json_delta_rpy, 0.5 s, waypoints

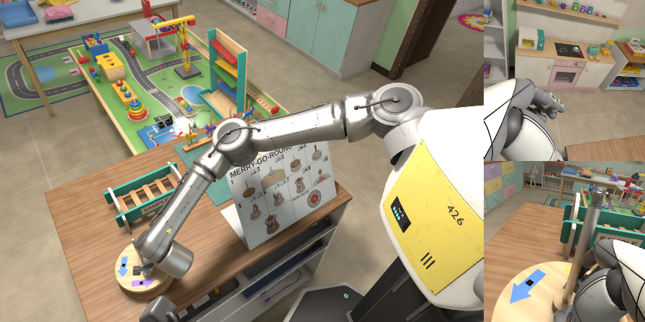R 745 -206 70, 40 6 -91, 20 -98 2, 13, tips 17 31 121, 18 71 123, 7 49 68, -11 47 60. L 658 139 559, 13 -73 -67, -86 -42 30, 104, tips 9 10 133, 25 -112 135, 7 -113 135, -11 -113 131. Base. Camera 540 265 1009, -13 -67 -73, -99 16 3

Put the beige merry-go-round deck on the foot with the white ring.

{"right": {"position": {"x": -1.1, "y": -0.5, "z": -18.3}, "grip": 0.13, "thumb": {"thumb_x": 0.0, "thumb_y": -1.1, "thumb_z": 0.3}, "index": {"index_x": 0.0, "index_y": 0.8, "index_z": -0.1}, "middle": {"middle_x": 0.0, "middle_y": -0.8, "middle_z": 0.7}, "ring": {"ring_x": 0.0, "ring_y": 0.1, "ring_z": 0.0}}, "left": {"position": {"x": -0.7, "y": 0.4, "z": 0.0}, "rotation": {"roll": 0.0, "pitch": -0.1, "yaw": 0.0}}, "base": {"forward": -0.1, "left": 0.0, "turn_left": 0.0}}
